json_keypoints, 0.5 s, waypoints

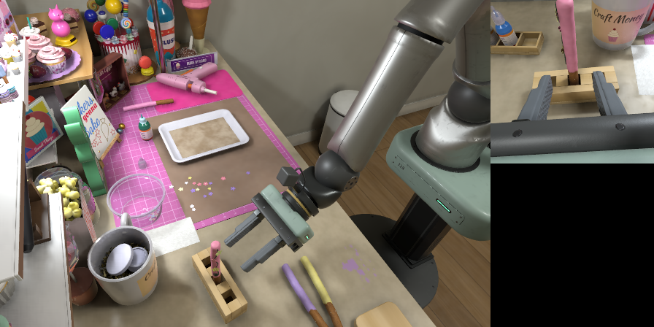R 645 77 851, 88 12 -47, 13 -99 0, 46. Camera 782 344 1374, -32 -63 -71, -91 42 4
{"arm": {"points": [539.8, 62.7, 906.3, 640.7, 109.3, 850.5, 649.4, 44.0, 850.5]}}

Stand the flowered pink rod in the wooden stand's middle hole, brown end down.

{"arm": {"points": [485.2, 55.3, 947.7, 586.1, 101.9, 891.8, 594.8, 36.6, 891.8]}}
